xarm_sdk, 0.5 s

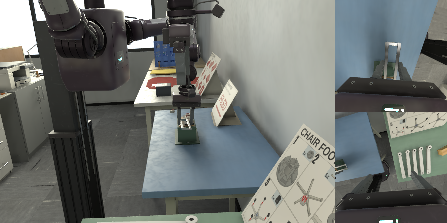R 392 -330 1181, 0 0 -100, 0 -100 0, 110. L 347 84 905, -10 -2 -99, -97 -20 10, 38. Base. Camera 464 -1046 1313, -16 94 -30, 99 14 -6
right.set_servo_cartesian([391.6, -330.5, 1181.0, -179.8, 0.1, 0.0])
right.set_gripper_position(850)
left.set_servo_cartesian([346.7, 83.8, 905.1, 174.3, -0.2, -78.4])
left.set_gripper_position(294)
base.move(0.0, 0.0, 0.0)

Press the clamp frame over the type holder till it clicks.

right.set_servo_cartesian([391.8, -329.0, 1181.5, -179.9, 0.2, 0.0])
left.set_servo_cartesian([352.2, 208.5, 905.8, 170.5, 0.1, -81.5])
left.set_gripper_position(220)
base.move(0.0, -0.1, 0.0)
